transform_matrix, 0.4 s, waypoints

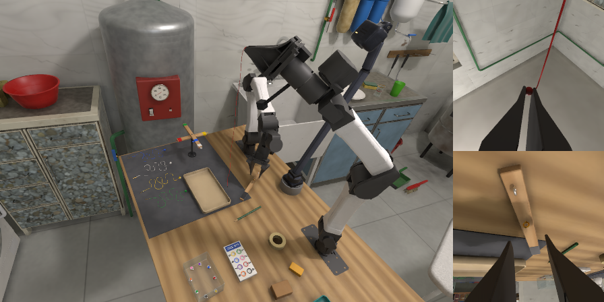R 143 -92 47, 42 30 -86, -61 79 -3, 39. L 340 29 654, 51 -70 51, 78 63 9, 8. Camera 665 566 854, -37 -68 -64, -91 41 8
right matrix: -0.666 -0.615 0.423 0.143 -0.539 0.788 0.298 -0.092 -0.516 -0.030 -0.856 0.047; gripper: 0.039
left matrix: 0.379 0.775 0.506 0.340 -0.348 0.626 -0.698 0.029 -0.858 0.089 0.506 0.654; gripper: 0.008

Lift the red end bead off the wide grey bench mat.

right matrix: -0.666 -0.621 0.412 0.143 -0.541 0.783 0.306 -0.091 -0.513 -0.019 -0.858 0.047
left matrix: 0.375 0.777 0.505 0.339 -0.347 0.623 -0.701 0.028 -0.859 0.088 0.504 0.654; gripper: 0.005
